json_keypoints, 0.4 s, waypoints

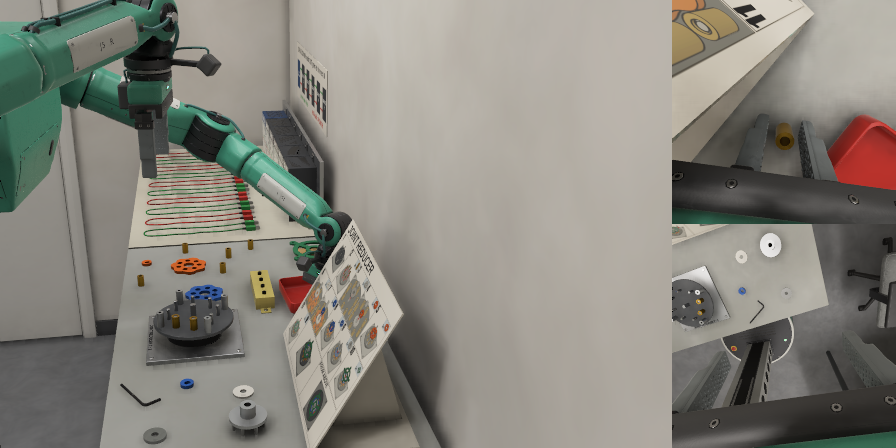R 410 -289 510, 0 0 -100, 0 -100 0, 110. L 678 111 14, -14 -11 -98, -61 79 0, 30. Base. Camera 609 -1414 843, 6 93 -37, 100 -6 1
{"right": {"points": [409.8, -289.1, 629.6, 409.6, -223.9, 509.7, 409.5, -353.9, 509.5]}, "left": {"points": [695.5, 123.9, 131.7, 663.2, 130.6, 13.6, 693.5, 91.2, 13.6]}, "base": [0.0, 0.0, 0.000]}

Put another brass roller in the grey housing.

{"right": {"points": [410.2, -289.1, 629.4, 410.1, -224.0, 509.5, 409.9, -354.0, 509.4]}, "left": {"points": [695.0, 124.0, 129.7, 672.0, 118.9, 11.7, 684.2, 103.0, 11.7]}}
